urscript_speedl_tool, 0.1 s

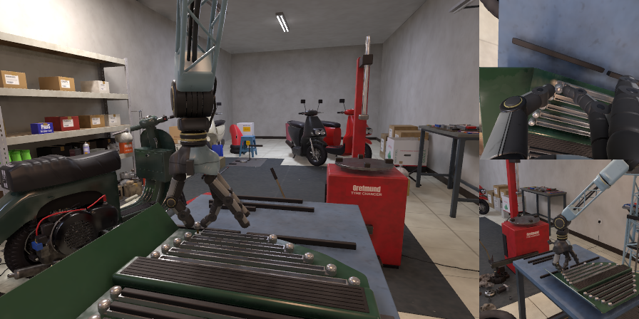R -105 260 639, 0 100 0, 100 0 -1, 13, tips 0 -20 176, 30 113 167, 0 17 178, -30 111 168. Camera 1142, 0 18 98, 100 2 0

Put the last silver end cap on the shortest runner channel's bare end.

speedl(in_tool([-0.002, -0.002, 0.021, 0.00, 0.00, 0.00]), a=5)
rq_move(255)
set_thumb([0.000, 0.000, 0.000])
set_index([0.000, 0.000, 0.000])
set_middle([0.000, 0.000, 0.000])
set_ring([0.000, 0.000, 0.000])
